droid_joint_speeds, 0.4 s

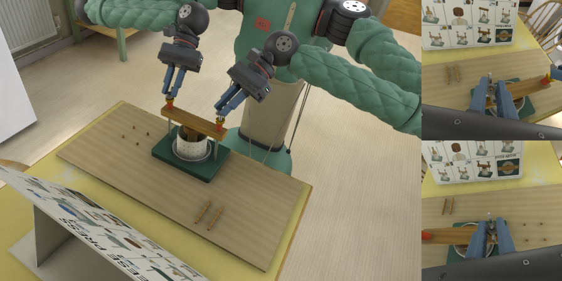R joints 82 43 -71 129 -131 89 70, 717 -79 215, 71 13 -69, 18 -98 0, 16. L joints 82 49 -71 131 -130 73 58, 715 81 230, 71 -34 -62, -43 -90 0, 16. Torso joints 548. Base. Camera 1281 327 704, -65 -31 -69, -50 86 9

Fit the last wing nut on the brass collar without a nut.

[0.00, 0.00, 0.00, 0.00, 0.00, 0.00, 0.00, 0.91, -0.05, 0.00, -0.02, 0.01, -0.07, -0.02, 0.01, 0.92, 0.000, 0.000, 0.000, 0.000]
